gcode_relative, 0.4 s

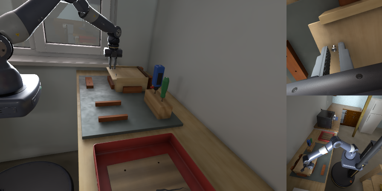R 560 315 115, 0 0 -100, 100 1 0, 18. Base. Camera 354 -726 454, 36 82 -44, 93 -34 14

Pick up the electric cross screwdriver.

G91 G1 X0.8 Y-2.3 Z14.0 A0.0 B0.1 C0.0 S24.4
